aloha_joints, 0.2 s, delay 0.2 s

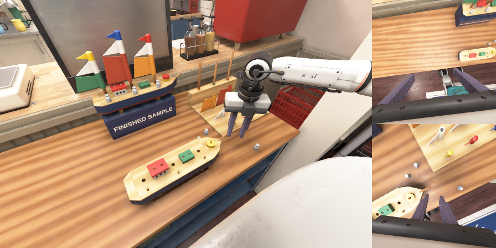R joints 102 84 -107 114 -91 85 -113, 372 -412 120, 1 1 -100, -60 -80 -1, 35. L joints 151 31 -123 64 134 -115 29, 433 270 517, 0 0 -100, 0 -100 0, 128. Torso joints 365. Base. Head -32 44. Camera 139 -44 548, 61 -38 -69, -53 -85 0
[2.635, 0.533, -2.145, 1.122, 2.345, -2.010, 0.499, 1.00, 1.784, 1.465, -1.867, 1.996, -1.583, 1.475, -1.967, 0.27, 0.365, 0.000, 0.000, 0.000, -0.563, 0.768]

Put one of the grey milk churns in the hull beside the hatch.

[2.635, 0.533, -2.145, 1.122, 2.344, -2.010, 0.499, 1.00, 1.712, 1.655, -1.871, 1.901, -1.632, 1.419, -2.155, 0.27, 0.365, 0.000, 0.000, 0.000, -0.560, 0.766]
